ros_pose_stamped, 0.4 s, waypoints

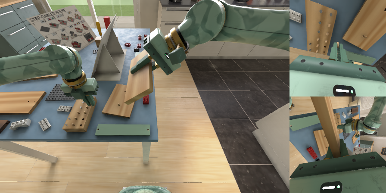R 469 24 268, 0 77 -64, 1 64 77, 15. L 476 237 96, -1 -1 -100, 7 -100 1, 6. Base. Head 0 50. Camera 190 0 482, 64 0 -77, 0 -100 0
right_pose: {position: {x: 0.4692, y: 0.0239, z: 0.2678}, orientation: {x: -0.004, y: -0.907, z: -0.422, w: 0.003}}
right_gripper: {position: 0.0146}
left_pose: {position: {x: 0.4764, y: 0.2372, z: 0.0962}, orientation: {x: 0.999, y: 0.034, z: -0.006, w: 0.004}}
left_gripper: {position: 0.0060}
base: {forward: 0.0000, left: 0.0000, turn_left: 0.000}
head: {pan: -0.001, tilt: 0.874}

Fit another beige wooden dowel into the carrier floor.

right_pose: {position: {x: 0.4689, y: 0.0236, z: 0.2683}, orientation: {x: -0.004, y: -0.906, z: -0.423, w: 0.003}}
right_gripper: {position: 0.0000}
left_pose: {position: {x: 0.5986, y: 0.1296, z: 0.0866}, orientation: {x: 0.993, y: 0.120, z: 0.003, w: -0.001}}
left_gripper: {position: 0.0000}
